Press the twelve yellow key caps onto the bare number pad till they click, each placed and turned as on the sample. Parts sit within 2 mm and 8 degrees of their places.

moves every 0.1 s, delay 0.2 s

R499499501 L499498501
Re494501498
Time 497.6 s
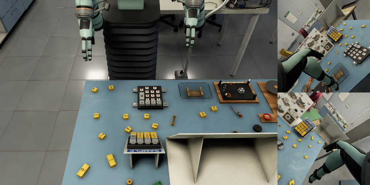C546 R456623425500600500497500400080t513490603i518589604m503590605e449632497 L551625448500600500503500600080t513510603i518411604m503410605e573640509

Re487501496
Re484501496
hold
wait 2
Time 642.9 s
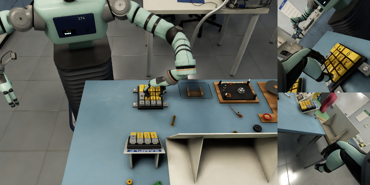C546 R380659395503600497552496415032t513517605i518562605m503562606e301624451 L518677419492600500600508500046t512490604i518432605m503432606e545646488

L511479510500482499500
L513480511500482499500
L514480512500482499500
L514481512501483499500
L513484511501484499500
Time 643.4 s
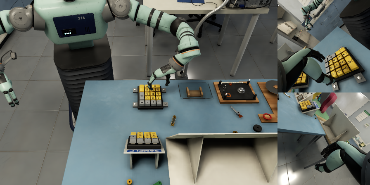C546 R380659395503600497552496415032t513517605i518562605m503562606e301624451 L523667424494600498595506531060t512497604i518424605m503424606e551640500

L510486510500486500500
L507489507500490500500
L504493505500495500500
L502496503500498500500
hold
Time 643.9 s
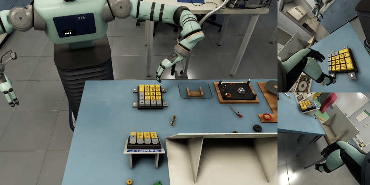C546 R380659395503600497552496415032t513517605i518562605m503562606e301624451 L530659429497600497582504556060t512497604i518424605m503424606e554633512

hold
hold
hold
hold
hold
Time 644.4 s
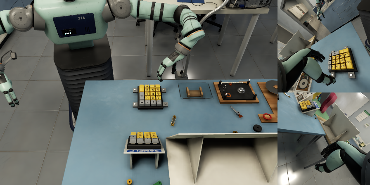C546 R380659395503600497552496415032t513517605i518562605m503562606e301624451 L531658429497600497581504558060t512497604i518424605m503424606e554632513

hold
hold
hold
hold
hold
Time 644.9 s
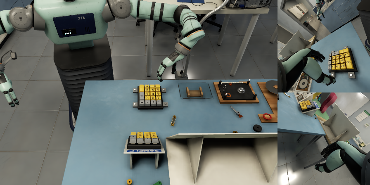C546 R380659395503600497552496415032t513517605i518562605m503562606e301624451 L531658429497600497581504558060t512497604i518424605m503424606e554632513

done
